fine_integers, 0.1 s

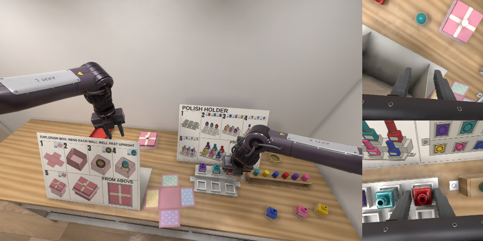R 451 -288 68, 24 -6 -97, -26 -97 0, 40. L 610 205 214, 0 0 -100, 17 -99 0, 40. Base. Camera 139 -13 697, 73 -11 -68, -14 -99 0
45060,-28802,6822,30622,-4032,3893,4018,60979,20520,21388,-31299,-2703,-21,4008,0,0,0

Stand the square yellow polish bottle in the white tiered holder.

45256,-28878,6734,30623,-4032,3894,4018,60976,20529,21384,-31298,-2702,-31,4008,2,6,3
